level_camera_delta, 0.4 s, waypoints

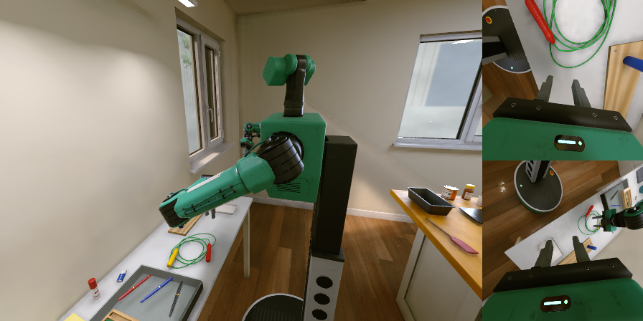R 30 403 1272, -9 85 -52, -52 -49 -70, 40. L -185 648 984, 0 100 0, -81 0 59, 40. Base. Camera 1606, 0 31 95, 100 1 0

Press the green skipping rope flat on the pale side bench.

R500500500500500500500 L525604537500504501500 B500500500
